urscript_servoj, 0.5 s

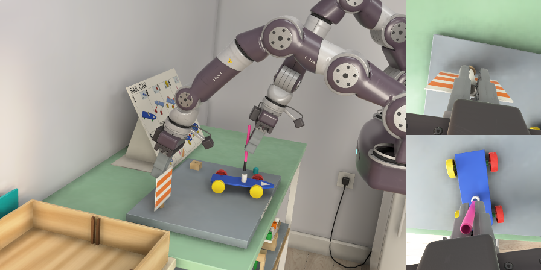R joints -26 23 24 111 -64 5 75, 444 -24 159, 34 8 -94, 23 -97 0, 7. L joints 1 64 -8 81 0 25 0, 634 199 121, 31 1 -95, 2 -100 0, 12. Torso joints 754. Base. Camera 153 1425 642, 28 -91 -30, -95 -31 9
servoj([-0.4465, 0.4071, 0.4138, 1.9287, -1.1146, 0.0842, 1.3136]) # right
rq_move(237) # right
servoj([0.0155, 1.1088, -0.1400, 1.4224, -0.0030, 0.4333, 0.0055]) # left
rq_move(221) # left
set_torso([0.754])
set_base([0.000, 0.000, 0.0000])

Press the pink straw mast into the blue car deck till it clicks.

servoj([-0.4477, 0.3009, 0.6823, 1.7628, -1.1842, 0.0830, 1.4095]) # right
rq_move(255) # right
servoj([0.0157, 1.1090, -0.1396, 1.4220, 0.0011, 0.4325, 0.0025]) # left
rq_move(255) # left
set_base([0.000, 0.000, -0.0001])
